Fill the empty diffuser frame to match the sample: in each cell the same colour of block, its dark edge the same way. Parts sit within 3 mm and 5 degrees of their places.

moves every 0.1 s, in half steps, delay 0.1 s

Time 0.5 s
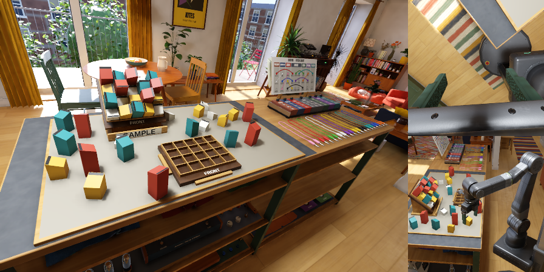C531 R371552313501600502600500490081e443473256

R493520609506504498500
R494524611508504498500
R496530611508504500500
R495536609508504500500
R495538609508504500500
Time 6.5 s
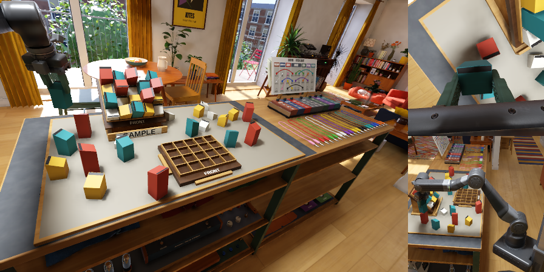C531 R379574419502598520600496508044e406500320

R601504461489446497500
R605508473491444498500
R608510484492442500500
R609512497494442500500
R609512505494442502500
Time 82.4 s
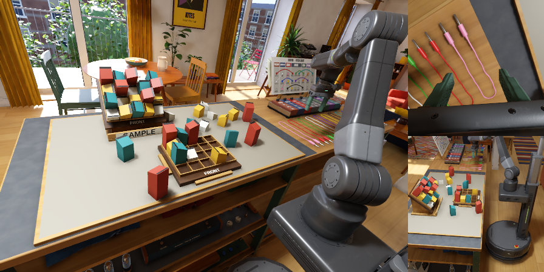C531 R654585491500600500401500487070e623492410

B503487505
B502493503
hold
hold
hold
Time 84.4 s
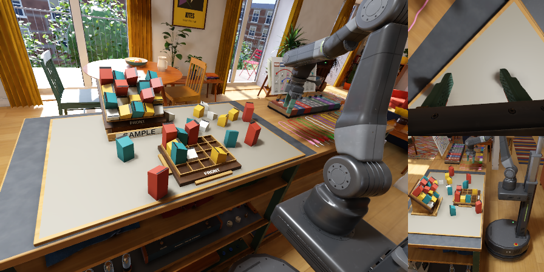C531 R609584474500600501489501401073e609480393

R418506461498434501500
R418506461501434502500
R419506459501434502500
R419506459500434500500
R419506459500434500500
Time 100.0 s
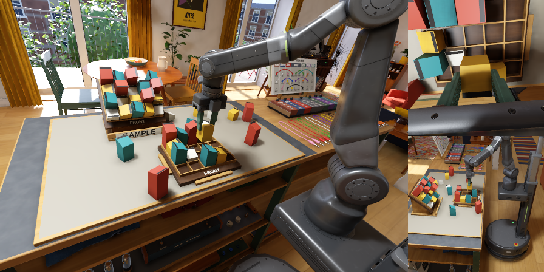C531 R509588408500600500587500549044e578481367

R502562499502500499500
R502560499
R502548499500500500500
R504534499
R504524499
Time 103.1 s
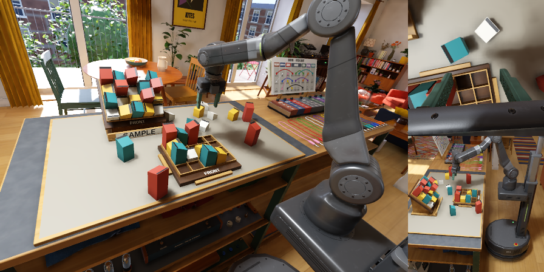C531 R511585456498599516592496539073e571487385

R506518610512508505500
R504518611512508505500
R504520611514508505500
R504520612514508505500
R504520611512508505500
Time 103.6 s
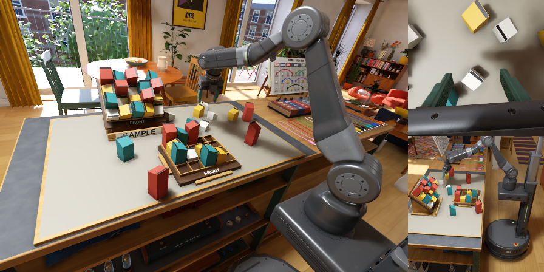C531 R512590487495596527595496531073e566497400

R504520611512508505500
R504520611512508505500
R504518611512508505500
R504520611514508505500
R503522609514508507500
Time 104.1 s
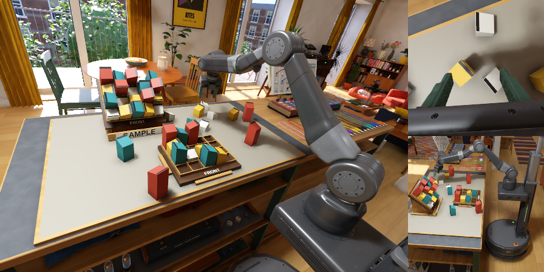C531 R513596517494593536597497523073e561513418

R502526605512506507500
R502528597510506506500
R502532578509506504500
R501534553507504504500
R499524527
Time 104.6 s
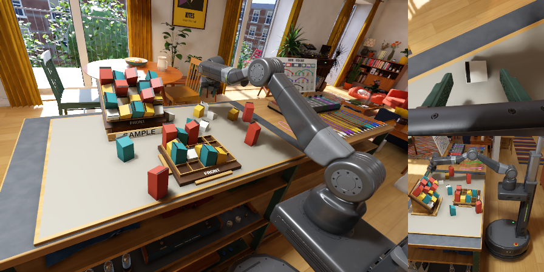C531 R514604543493589545599499517073e559535433

R501510510
R500500500
hold
hold
hold
hold
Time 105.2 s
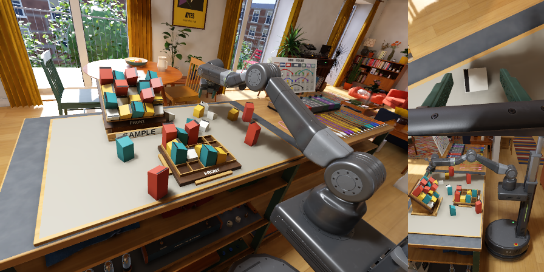C531 R514606545492589546599500517073e558540436

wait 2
R500512494502500499500
R498530492
R498546492
R501554496
R501546498
R502528499
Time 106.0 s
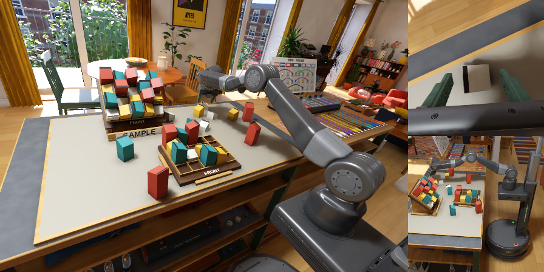C531 R513616544492588546599500517073e557542436

R501510498
hold
R501498498
R501498498500500500461
hold
hold
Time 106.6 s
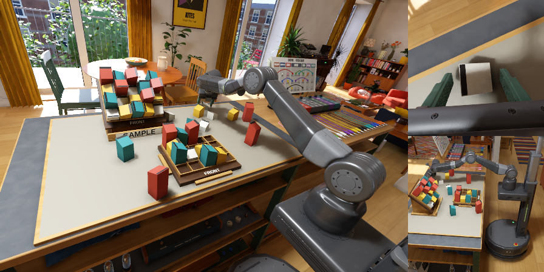C531 R513620544492588546599500517073e557543436

hold
hold
hold
R502496499
R502486499
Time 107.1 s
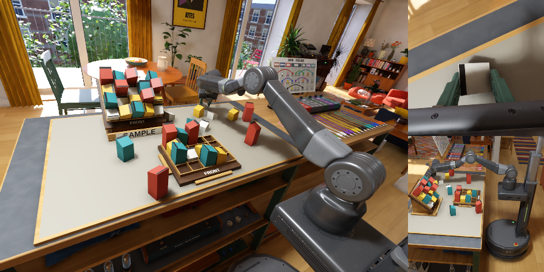C531 R513620544492588546599500517043e557543436

R503470495
R504444483501502502500
R508422467498508501500
R512410449496512501500
R512414435496516501500
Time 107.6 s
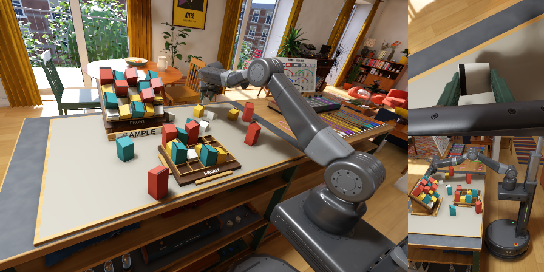C531 R514607539494589546599500513043e558535433

R516432419496522501500
R518456404494524500500
R522478395494526500500
R523490389494530500500
R522496385494530500500
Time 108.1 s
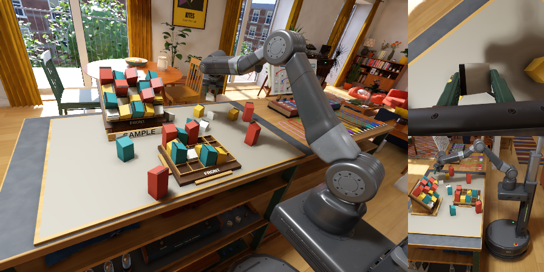C531 R519594515502590543600502492043e562512417

R522498385494530500500
R524500386496530499500
R524500386498532499500
R524498384498532499500
R522498385498530499500
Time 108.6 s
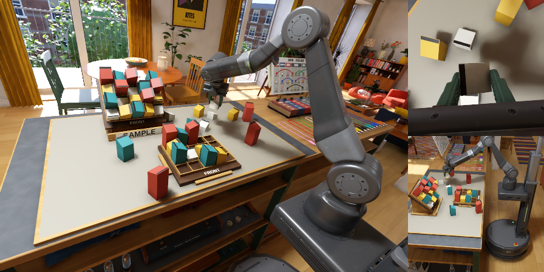C531 R524593485514592538593501464043e566497400

R522498387498530499500
R524500386499530498500
R524500384499530498500
R522500385499530498500
R522500385501532498500
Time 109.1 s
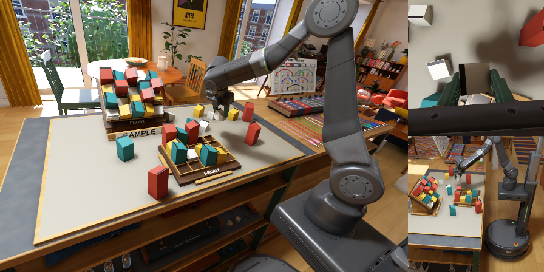C531 R530593454525591532580500440043e570488385

R522502387501532496500
R524502386501530496500
R522504387503530495500
R521510391503528497500
R518518404503524497500
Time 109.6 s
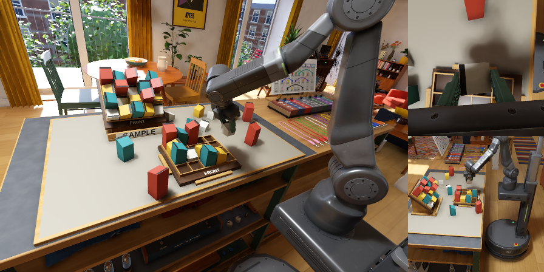C531 R535594424536589527560499420043e574483371

R514524428501518498500
R510526452501514498500
R506518476
R502506493
hold
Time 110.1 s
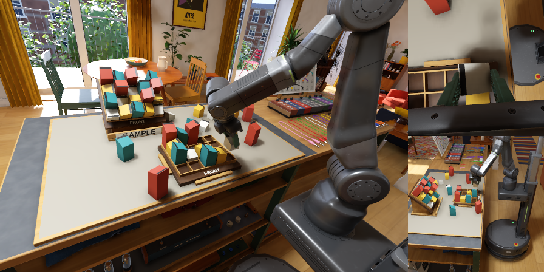C531 R538599409541588524550500413043e572483365

hold
hold
hold
R502500501
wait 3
R502510501
R502524501
R502538501
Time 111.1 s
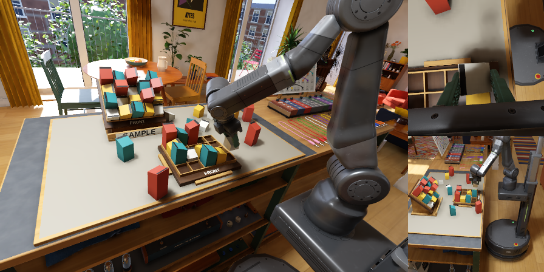C531 R538600410541588523550500413043e571483366

R502544499
R502538499
R502528499
R502522499
R502520499
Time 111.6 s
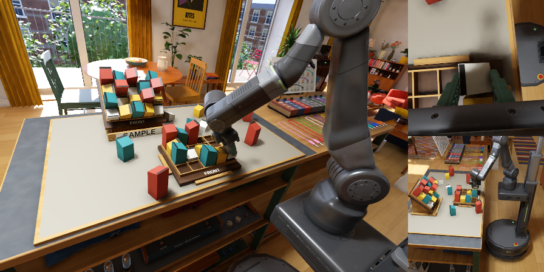C531 R538610410541588524550500413043e564487368

R502520499
R504526501
R507522502
hold
hold
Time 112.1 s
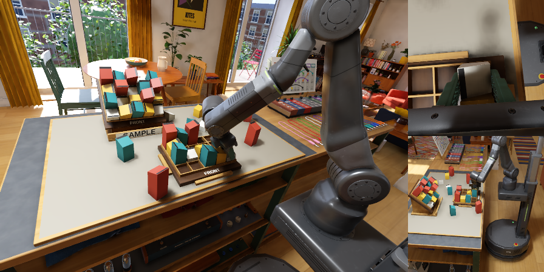C531 R537614410541588524550500413044e561489368

R504488501500500500500
R502464499
R500442500
R500434500
R502444499
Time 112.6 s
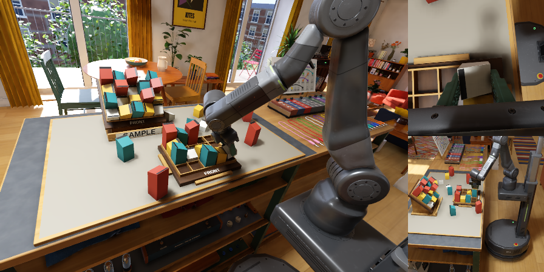C531 R537608410541588523550500413044e566486367

R502458499
R502478499
hold
hold
hold
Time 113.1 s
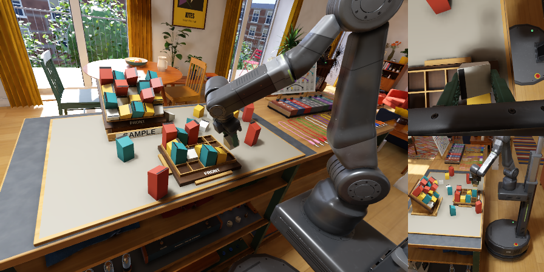C531 R537599410541588523550500413043e572483366

R504500501497500505500
R504502501494500510500
R504504501490500517500
R502504499489500520500
R504502499489500521500
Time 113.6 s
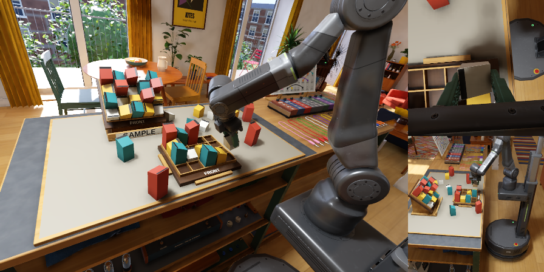C531 R537600410535592520550500413043e575482366

R502504499489500520500
R504502501490500517500
R502502501493500512500
R502500499496500507500
hold
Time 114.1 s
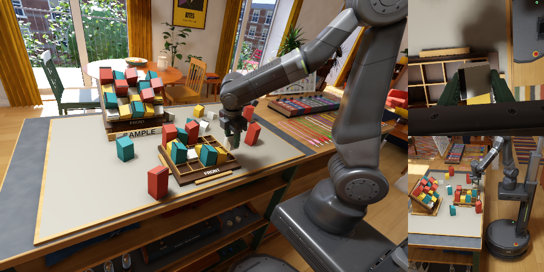C531 R538601410520597511550500413043e581479367

hold
R502510499
R499524498
R499538498
R502546499499498502500
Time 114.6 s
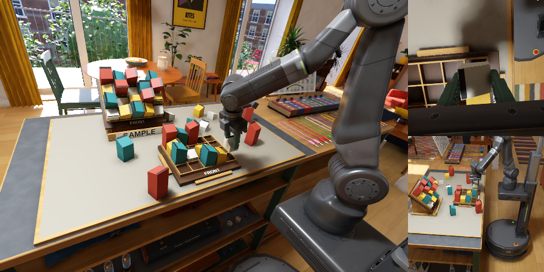C531 R537603410519598510550499413043e580480367

R502540499
R502528499500500500500
R502518499
R502516499
R502514499
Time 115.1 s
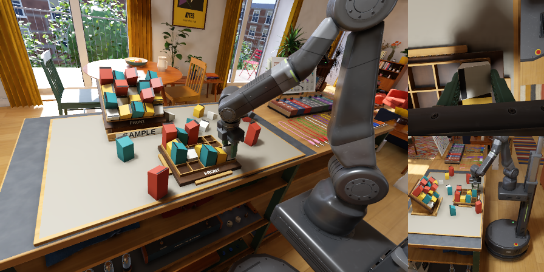C531 R537613410518598510550499413043e573483370

R502512499
hold
hold
hold
R502504501
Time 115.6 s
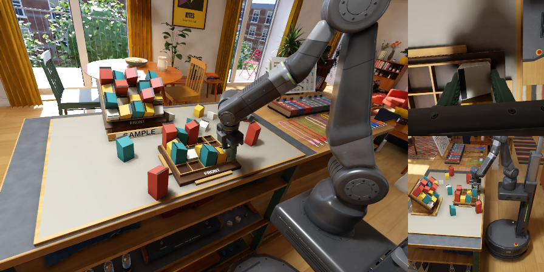C531 R537615409518598510550499413043e571484371

R502510501500500500511
R502508499
hold
hold
hold
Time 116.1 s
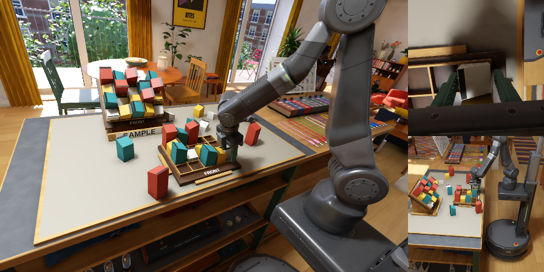C531 R537617410518598510550499413054e570485371

hold
R502496499
R502480499
R502462499501500502518
R502452499
R501448504
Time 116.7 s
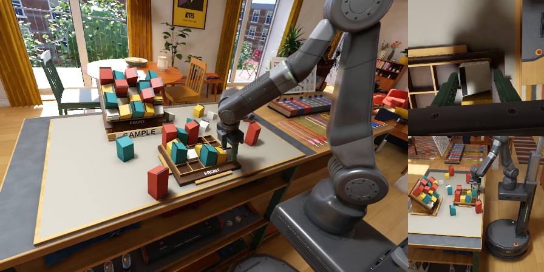C531 R537613410518598510550500413054e573483370

R493446522500494500500
R484450543500488500500
R476462566500482500500
R470474582502478499500
R468480591502476499500
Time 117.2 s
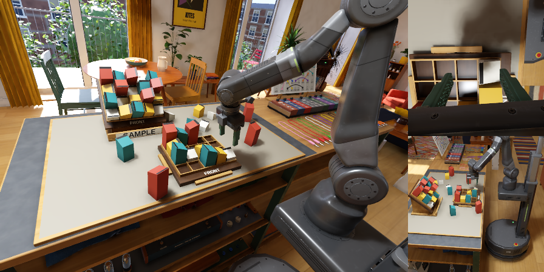C531 R534600418516598511557500418072e579481370

R466482593502476499500
R466484593504476499500
R466486592504474499500
R468496591504474499500
R467508589504476499500
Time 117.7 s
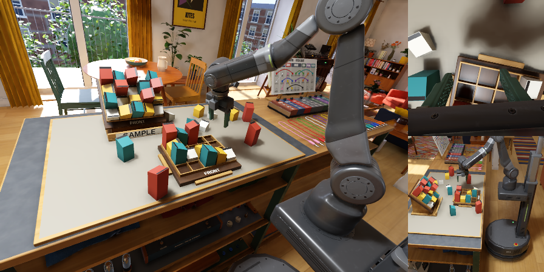C531 R524595443514598516574500433072e572486381

R467520589504476499500
R469528587504476499500
R471532580504478499500
R474534569502482499500
R482532550502486499500
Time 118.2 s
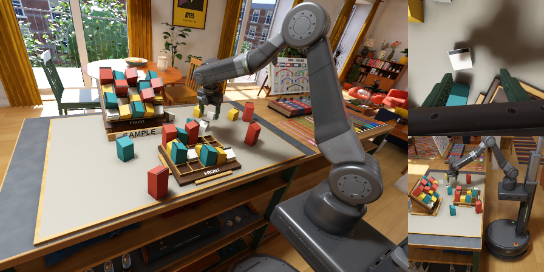C531 R515601467512597521587500451072e562497395

R490528532502492499500
R495516514502496499500
hold
R502498499
hold
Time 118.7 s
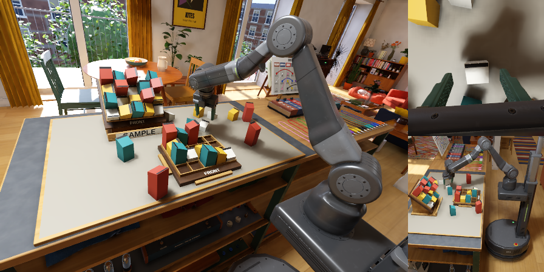C531 R512607475511597523591500458072e557503401

hold
hold
hold
R503498497
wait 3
R501510498
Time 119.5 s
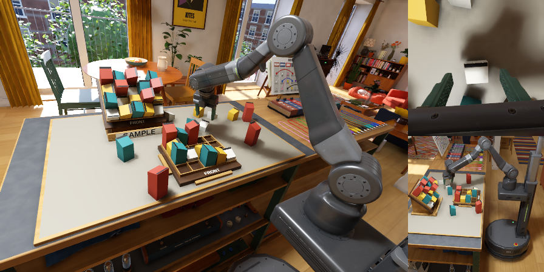C531 R512607475511597523591500458072e557503401

R501526496501502502500
R503544495
R503550497500502500500
R502540499
R502524499
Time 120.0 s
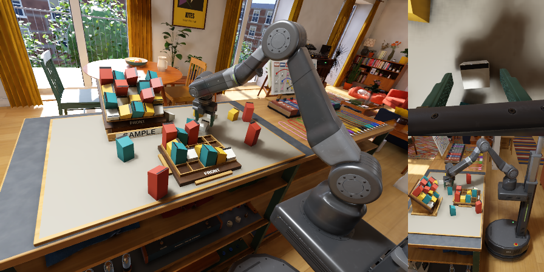C531 R512617475511597523590500456072e555506403

R502510499
R502502499
hold
R502498499500500500461
hold
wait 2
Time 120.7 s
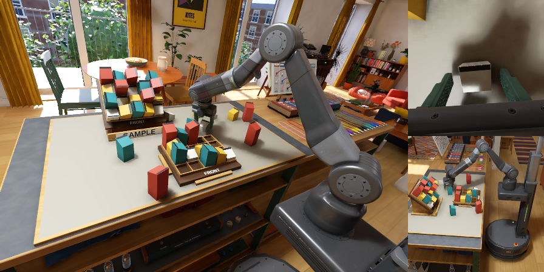C531 R512619475511597523590500456072e554508404

hold
hold
R504496499
R504486499
R501470498
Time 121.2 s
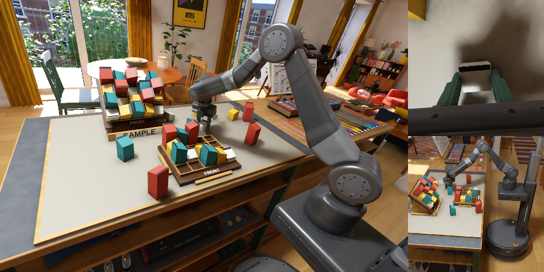C531 R512619475511597523590500456043e554508404

R499444488500494500500
R498420478500490500500
R498404468498486501500
R496400462498480501500
R493410450498474501500
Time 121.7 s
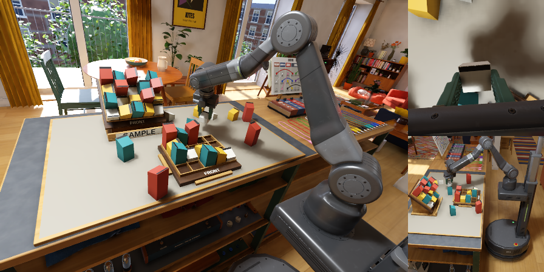C531 R512603471509597523593500463043e559500397

R492424438498470501500
R490438430496466501500
R492446428496466501500
R492454428498464501500
R491462426500464500500
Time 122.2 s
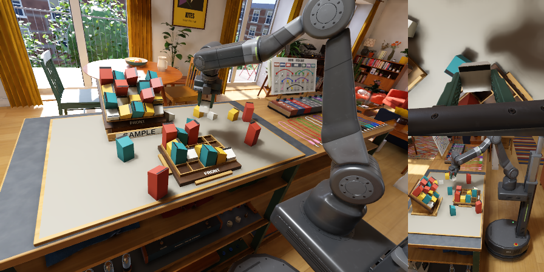C531 R509583454502597523600500490043e570488384

R491478426500464500500
R489492426500464500500
R490500428500464500500
R492504428501464502500
R492510430502466501500
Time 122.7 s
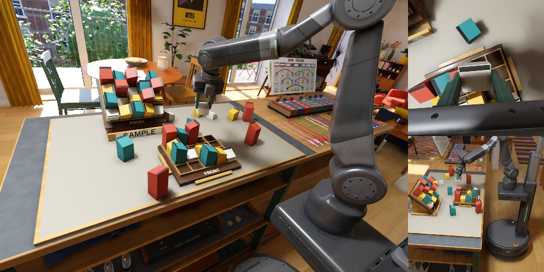C531 R505579435494597523597500525043e577482373

R492514436502468501500
R494518452502476501500
R498522468500484500500
R499514482500492500500
hold
